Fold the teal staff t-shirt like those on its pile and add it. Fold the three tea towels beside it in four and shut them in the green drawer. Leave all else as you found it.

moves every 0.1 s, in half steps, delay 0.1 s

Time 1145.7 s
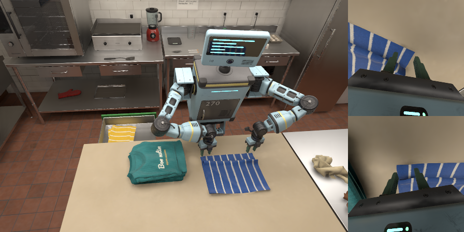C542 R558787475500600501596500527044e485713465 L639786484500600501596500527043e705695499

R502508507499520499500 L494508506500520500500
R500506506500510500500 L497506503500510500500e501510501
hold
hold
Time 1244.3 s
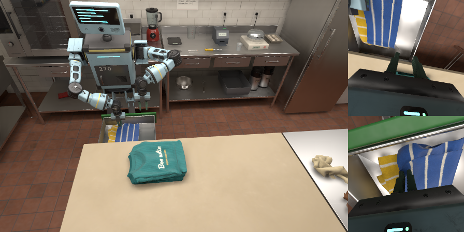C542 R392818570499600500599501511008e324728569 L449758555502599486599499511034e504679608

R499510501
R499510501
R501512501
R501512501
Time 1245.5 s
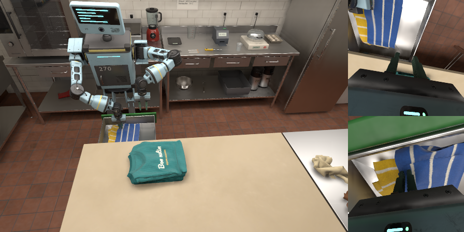C542 R392825571500600501599500511008e325732572 L449758555502599486599499511034e504679608

R500510500
hold
R500502500
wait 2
R500488500
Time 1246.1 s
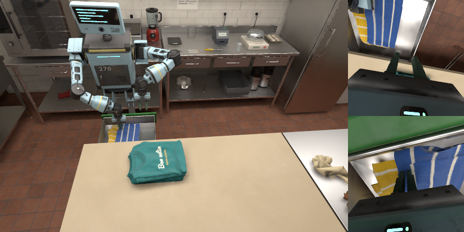C542 R392827571500600500599500511008e326733572 L449758555502599486599499511034e504679608

R500474500
R499456501499502499500
R499444501
R499440501e488464480
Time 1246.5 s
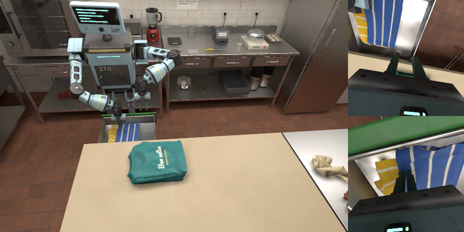C542 R392821571500600500599500510008e324730570 L449758555502599486599499511034e504679608

R497440503500500500508e491462480
R494440503
R494440506500500500513
R492442506
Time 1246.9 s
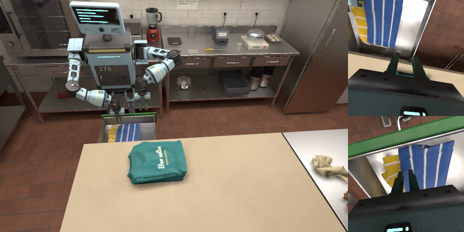C542 R391807571501600499599499510016e321722566 L449758555502599486599499511034e504679608

R487442505501500501506
R486442506
R483444509500500500505e481462491
R480444509e481460491
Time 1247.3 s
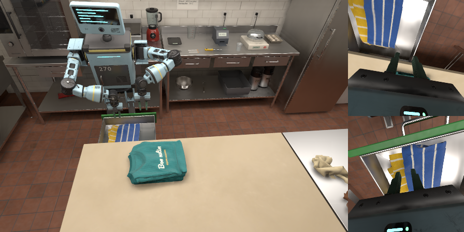C542 R389794573501600500599499510027e317715564 L449758555502599486599499511034e504679608

R479446508500500500503
R483458509
R487470505
R494486503
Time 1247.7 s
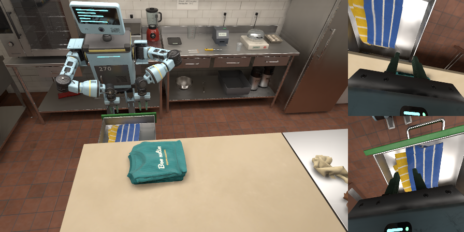C542 R385783575501600499599499510035e312708562 L449758555502599486599499511034e504679608

R499496501
hold
hold
B500501500
B500503500
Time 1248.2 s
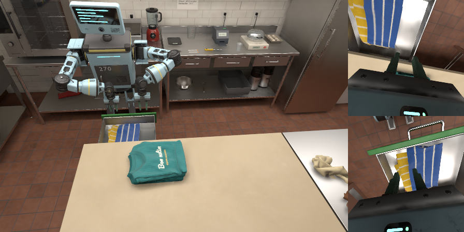C542 R384781575501600500599499510035e311707562 L449758555502599486599499511034e504679608

B500507500
B500510500
L503500500 B500514500
B499517500
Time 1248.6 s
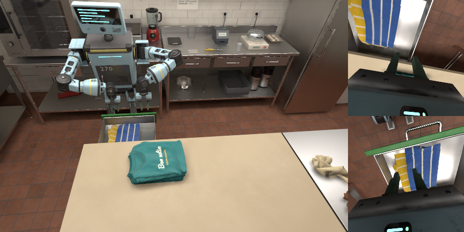C542 R387781576501600500599499510035e314707562 L452758555502599486599499511034e507679609

B499520500
B500522500
B500525500
B499528500
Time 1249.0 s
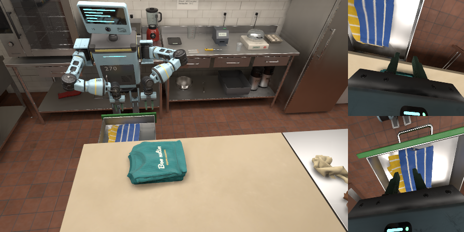C542 R396781577501600500599499510035e322707563 L461758556502599486599499511034e515679610

B499530500
B500532500
B500534500
B499536500
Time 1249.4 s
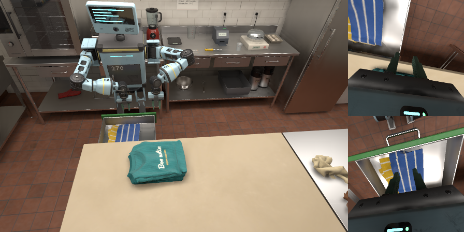C542 R410781579501600500599499510035e335707565 L475758558502599486599499511034e528679612

B499537500
B499537500
B499538500
R499500499 B499538500
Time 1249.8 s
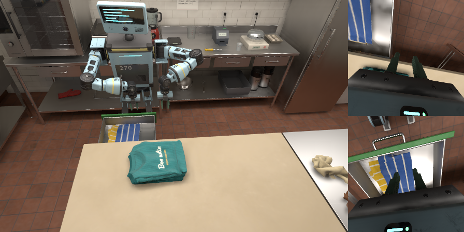C542 R426781581501600500599499510035e351707567 L491758560502599486599499511034e545679614

B500538500
B500537500
B499537500
B499536500
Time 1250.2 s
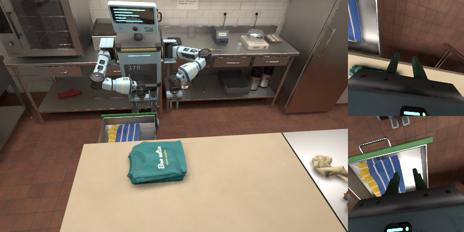C542 R443781583501600500599499510035e368707570 L508758562502599486599499511034e561679616

B499534500
B499533500
B500531500
B500529500
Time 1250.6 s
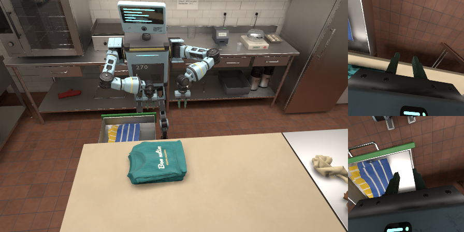C542 R458781585501600500599499510035e384707572 L523758565502599486599499511034e577679618

B499526500
B499524500
B500521500
B500518500
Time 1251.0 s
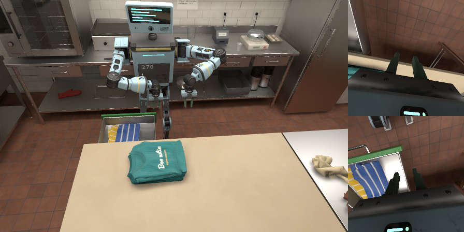C542 R470781587501600500599499510035e396707573 L535758566502599486599499511034e589679620

B500515500
B500512500
B500508500
B500504500
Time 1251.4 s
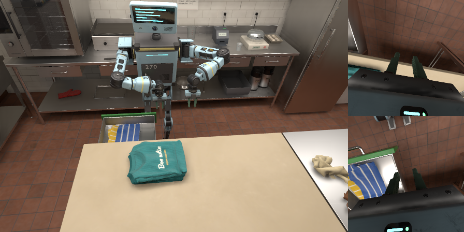C542 R476781588501600500599499510035e402707574 L541758567502599486599499511034e596679621

hold
hold
hold
hold
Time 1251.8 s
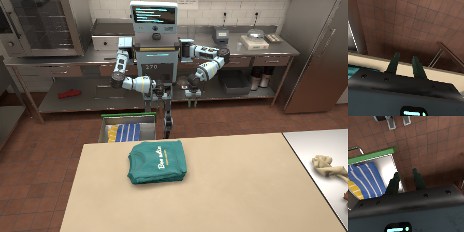C542 R476781588501600500599499510035e403707574 L541758567502599486599499511034e597679621

R491500495496494502500
R481502488489488503500
R473502482482480505500
R465504478478474506500
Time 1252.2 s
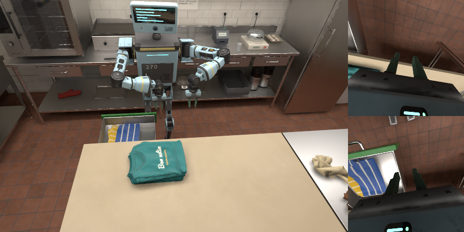C542 R473781586499600494599502517035e402706574 L541758567502599486599499511034e597679621

R463504475476472508500
R461504477476472508500
R463504478476472508500
R464504480476472508500
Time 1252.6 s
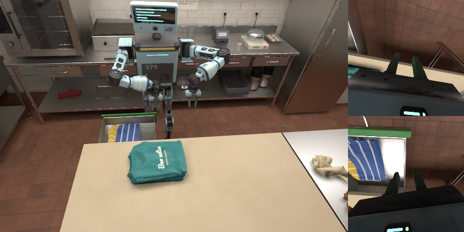C542 R465782581497597476592512536035e399702574 L541758567502599486599499511034e597679621

R464504480478472506500e483482500
R464504480478472506500
R463504481476474508500
R463504481476474508500
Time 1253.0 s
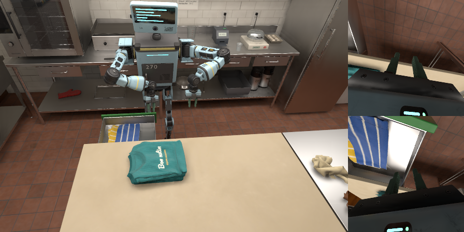C542 R457783576499591459582524552035e394699574 L541758567502599486599499511034e597679621

R466504484476472508500
R467504482476472508500e470506505
R466504484476474511500e459524511
R461506485476476513500e451538517
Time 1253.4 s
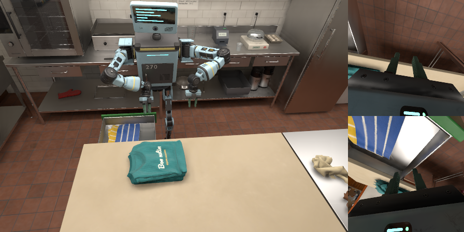C542 R449784573504582443567540562035e389699575 L541758567502599486599499511034e597679621

R459504488476478516500e452540518
R456506494476480519500e455542521
R453506500477482522500e454542525
R452504504477482522500e453540529
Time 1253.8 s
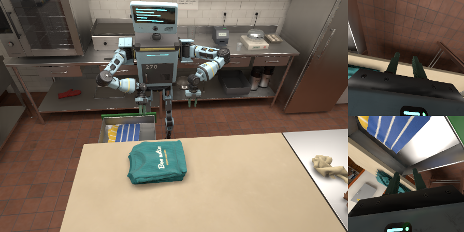C542 R440785571504572430550559564035e378707579 L541758567502599486599499511034e597679621

R451506511478480520500e450542532
R451506517476480519500e449540537
R451506520475482520500e450540541
R455506524475482520500e453538544
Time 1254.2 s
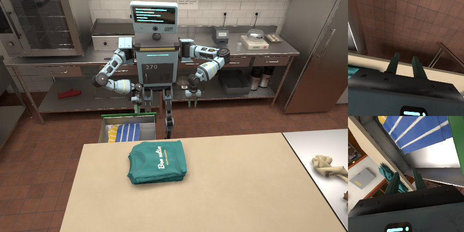C542 R429786574505559420529576558035e367716586 L541758567502599486599499511034e597679621

R458510529477480522500e453538546
R461510532477480522500e455536551
R461512543479486516500e458538556
R462516558483490512500e459542563
